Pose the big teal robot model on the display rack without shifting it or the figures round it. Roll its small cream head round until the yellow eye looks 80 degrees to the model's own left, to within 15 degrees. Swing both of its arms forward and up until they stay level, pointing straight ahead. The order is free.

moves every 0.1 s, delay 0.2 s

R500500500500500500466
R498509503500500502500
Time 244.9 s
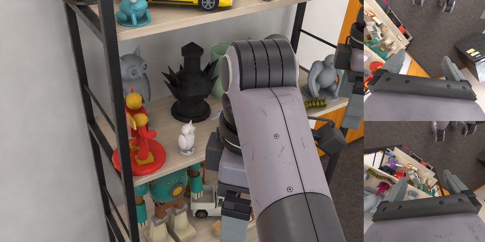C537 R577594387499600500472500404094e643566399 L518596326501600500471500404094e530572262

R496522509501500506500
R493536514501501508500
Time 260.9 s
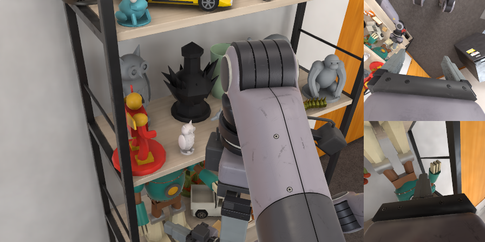C537 R488699404420507559440486421000e597674390 L518595326501600500471500404094e530572262

R493500506
hold
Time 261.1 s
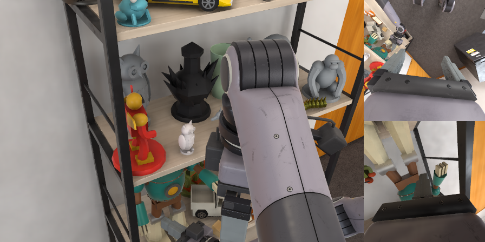C537 R485699407423507563437486424000e594674389 L518596326501600500471500404094e530572262

hold
R492500506
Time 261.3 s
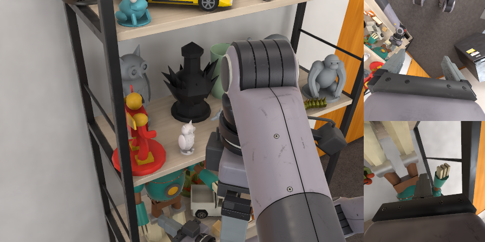C537 R484699408422507563437486424000e594674389 L518596326501600500471500404094e530572262

R485501512
R480501515500499500500
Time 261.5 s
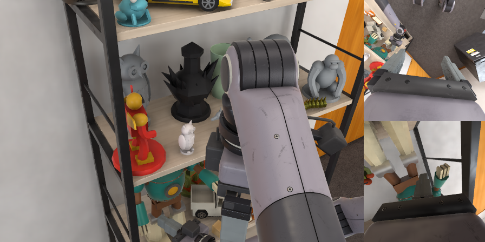C537 R484700408422507563437486424000e593674388 L518595326501600500471500404094e530572262

R479502515
R481501513500498500500
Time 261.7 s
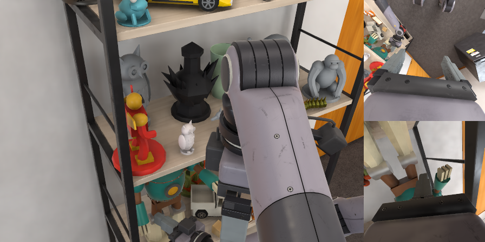C537 R479700412422507562437486423000e589672388 L518596326501600500471500404094e530572262

R485500507500495500500
R489498500500491500500
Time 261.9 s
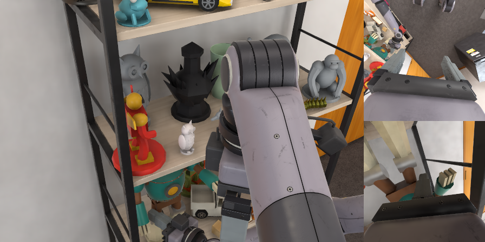C537 R474700415421507561438486423000e585671387 L518596326501600500471500404094e530572262

R494496494500488499500
R500494489500491499500
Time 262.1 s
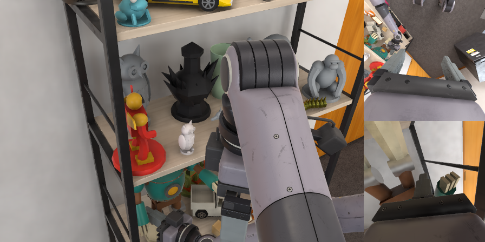C537 R472700416419506558442486420000e584670388 L518596326501600500471500404094e530572262

R505492486500496500500
R508488482e511500508
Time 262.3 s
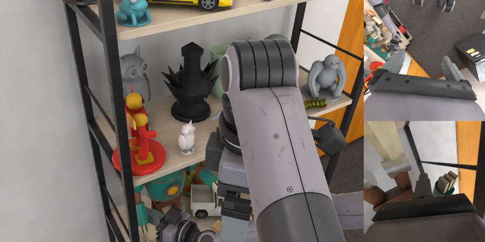C537 R471698414414507550449487415000e586669390 L518596326501600500471500404094e530572262

R509483482
R509480484
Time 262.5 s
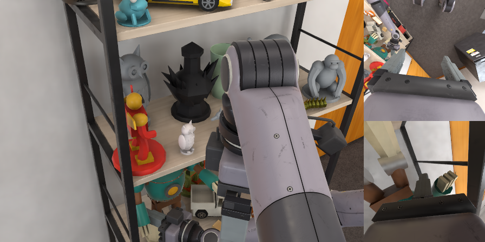C537 R473697411413507549450486414000e589669392 L518596326501600500471500404094e530572263

R508478486
R506475488
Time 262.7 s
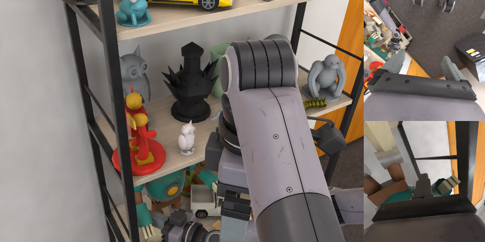C537 R475693407413507549450486414000e591669394 L518596326501600500471500404094e530572263

R505475490
R503479493
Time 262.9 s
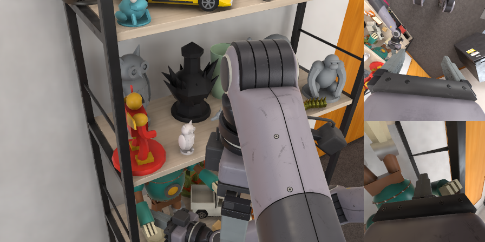C537 R477686403413507549450486414000e593669395 L518596326501600500471500404094e530572263

R502485497
R500491499
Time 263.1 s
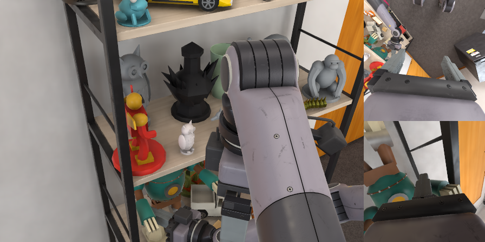C537 R478683402413507549451486414000e594668396 L518596326501600500471500404094e530572263

hold
hold
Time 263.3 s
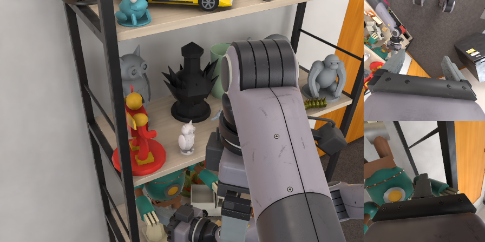C537 R478680401413507549450486414000e594668397 L518596326501600500471500404094e530572263

hold
R506504498
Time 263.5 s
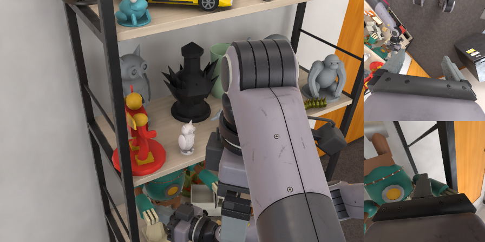C537 R478680401413507549450486414000e594668397 L518596326501600500471500404094e530572263

R513507494
R524505487e517502504
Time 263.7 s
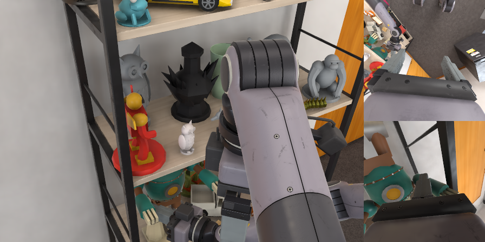C537 R479680401413507549450486414000e595668396 L518596326501600500471500404094e530572263

R532502483500501500540e521501506
R533501486501504500540
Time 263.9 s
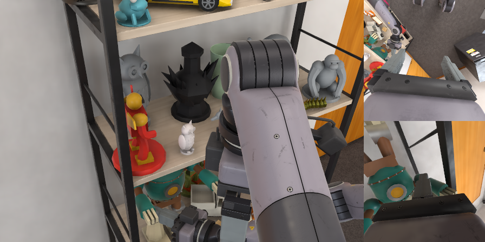C537 R486681397413507549450487414000e598669397 L518595326501600500471500404094e530572263

R531500492502507499540
R526494500504512499540
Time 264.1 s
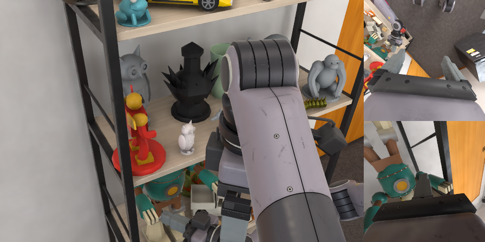C537 R491682395414507551448487415000e603669398 L518596326501600500471500404094e530572262

R521487506505517499540
R514478509506519500536
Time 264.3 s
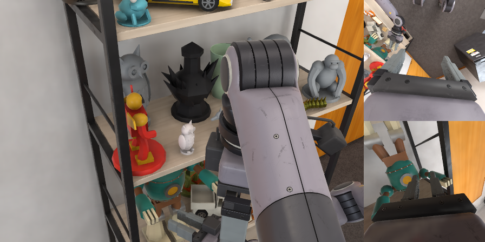C537 R498680395421505561439491421054e605671397 L518596326501600500471500404094e530572262

R508470512506519500500
R503469516506519500500e477500491
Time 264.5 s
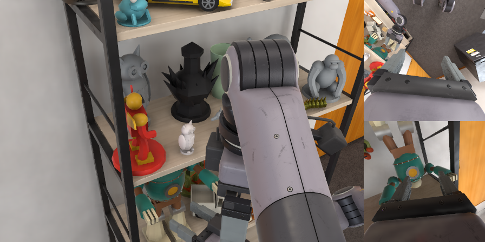C537 R501674397430503572428494431076e603673394 L518596326501600500471500404094e530572262

R500473521505518499500
R495481527505515499500
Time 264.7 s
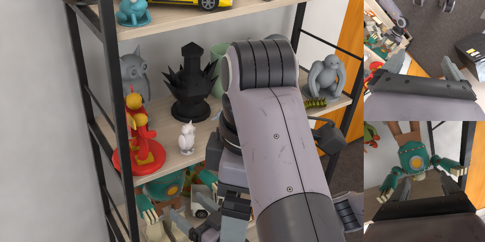C537 R501669400438500579421497439076e598673392 L518595326501600500471500404094e530572262

R491488529504511500500
R490493524502506500500
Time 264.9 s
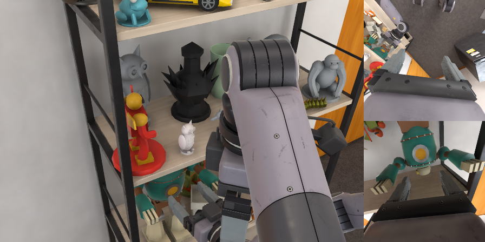C537 R500664408450497587413500450076e593672391 L518596326501600500471500404094e530572262

R492495517
R495498508
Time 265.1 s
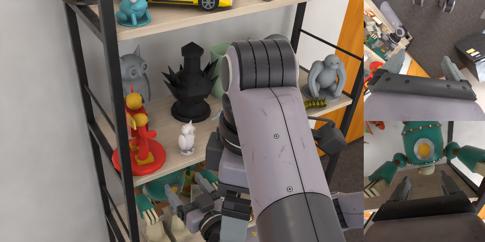C537 R498663412453496588412500453076e591671391 L518596326501600500471500404094e530572262

hold
R500500500
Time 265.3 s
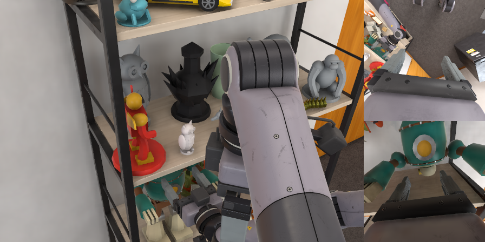C537 R497662414453496588412500453076e590670391 L518596326501600500471500404094e530572262

hold
R499500501
R494499506
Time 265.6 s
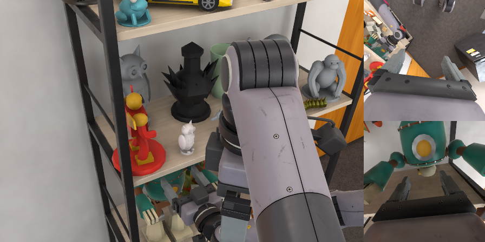C537 R497662414453496588412500453076e590670391 L518596326501600500471500404094e530572262

R489497513
R485495520499499500500
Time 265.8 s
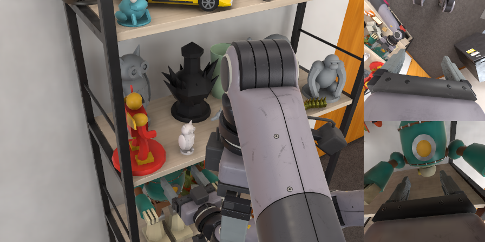C537 R496662415453496588412500453076e589670391 L518595326501600500471500404094e530572262

R483495524
R486497523
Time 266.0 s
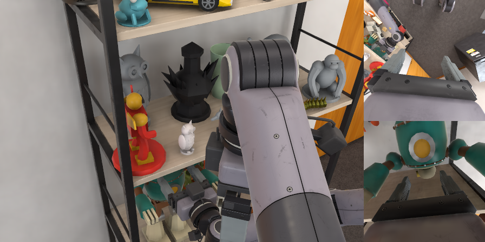C537 R492661421452497588412500452076e588668392 L518596326501600500471500404094e530572262

R490498519
R496499515
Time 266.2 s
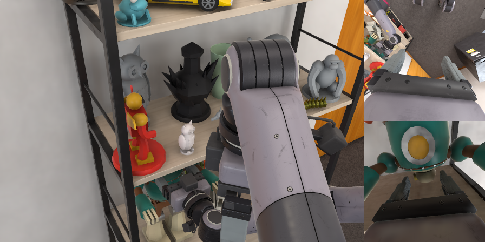C537 R489660424452497588412500452076e586666393 L518596326501600500471500404094e530572262

R501500510e501496506
R503500506e503497506
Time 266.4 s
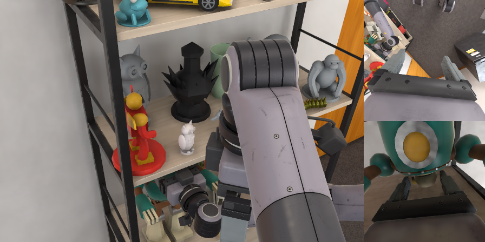C537 R488660428452497588412500452076e585666394 L518596326501600500471500404094e530572262

R503500503
R504500499
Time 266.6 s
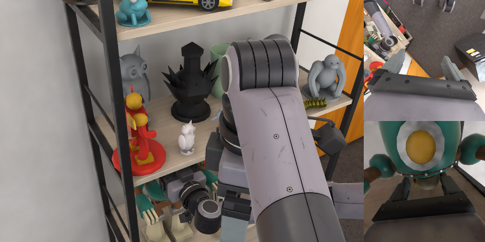C537 R489660429452497588412500452076e586665395 L518596326501600500471500404094e530572262

R505500496
R505501492
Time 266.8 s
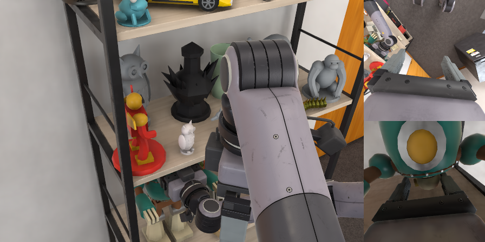C537 R489660429452497588412500452076e586665395 L518596326501600500471500404094e530572262

R505501490
R502501490
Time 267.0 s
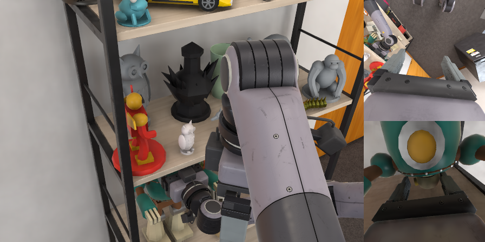C537 R490660428452497588412500452076e587665395 L518596326501600500471500404094e530572262

R500500491
R504501487
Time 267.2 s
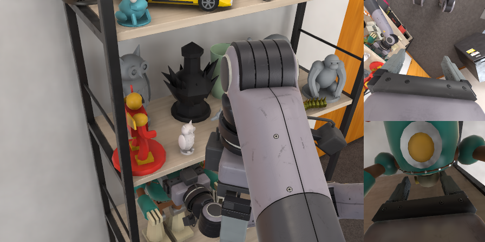C537 R491660425452497588412500452076e587666394 L518596326501600500471500404094e530572262

R509503481500500501500
R512504478
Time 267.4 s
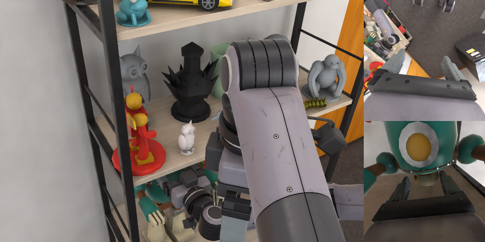C537 R492660423452497588412500452076e587667394 L518596326501600500471500404094e530572262

R513504479
R508503487
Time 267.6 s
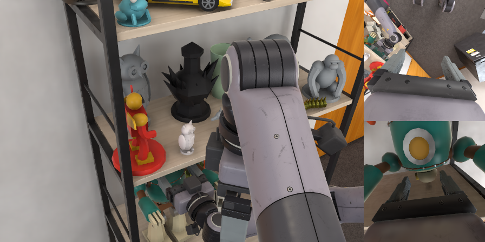C537 R495662417452497588412499452076e589669392 L518596326501600500471500404094e530572262

R502501496
hold
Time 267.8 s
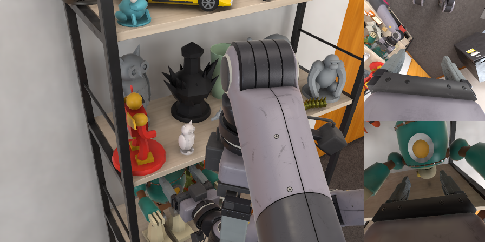C537 R496662415452497588412499452076e590670392 L518595326501600500471500404094e530572262

hold
R505502493500500500518
R510504485e503503498
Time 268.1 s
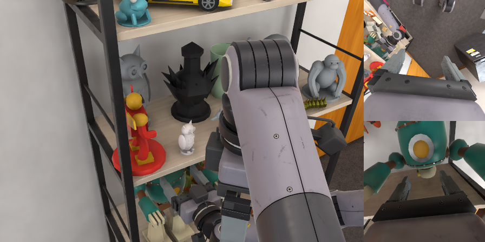C537 R496662415452497588412499452076e590670392 L518596326501600500471500404094e530572262

R515504474499501501500e504506494
R519502467498501503500
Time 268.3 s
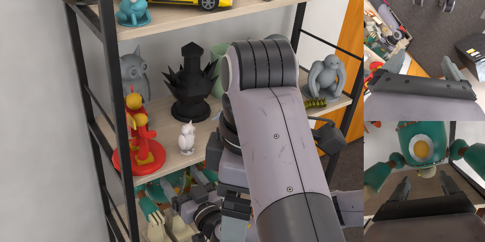C537 R498663412452497588412499452076e591671391 L518596326501600500471500404094e530572262

R522502461498501504500
R524501459498502505500
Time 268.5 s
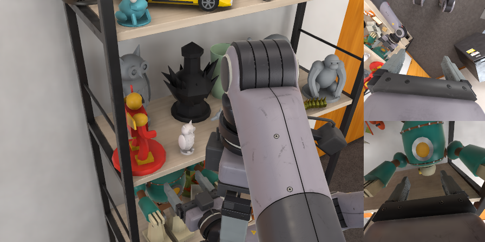C537 R501664406453497588412498453094e592673389 L518596326501600500471500404094e530572262

R524500457498502505500e505516475
R523500458498502505500e510520466
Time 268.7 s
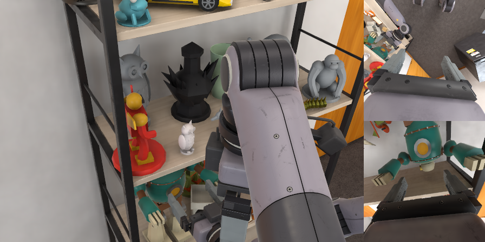C537 R508664395454497589412493454094e593676385 L518596326501600500471500404094e530572262

R518500467499501504500e512519465
R513499477499501503500e510514472
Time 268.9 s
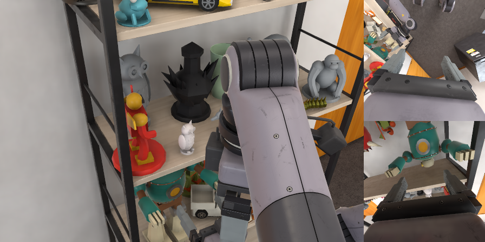C537 R512664388454497589412490454094e595680378 L518596326501600500471500404094e530572262

R507499488e505507484
hold
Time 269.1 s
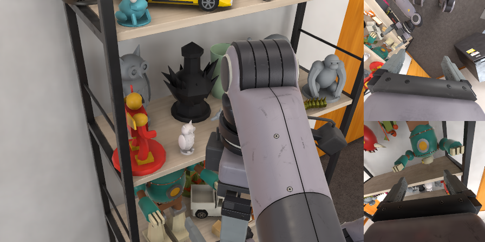C537 R516664380455497589411487455094e598683371 L518596326501600500472500404094e530572262

hold
hold
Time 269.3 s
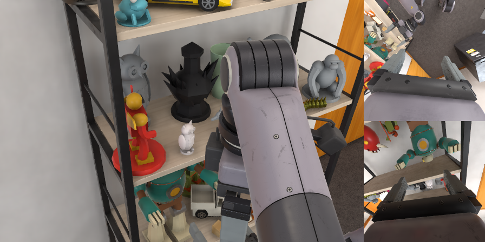C537 R517664379456497590411486456094e598684370 L518596326501600500471500404094e530572263

hold
hold
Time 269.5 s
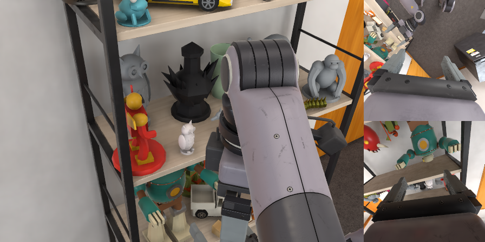C537 R516664380456497590411486456094e598684370 L518596326501600500471500404094e530572262

hold
hold
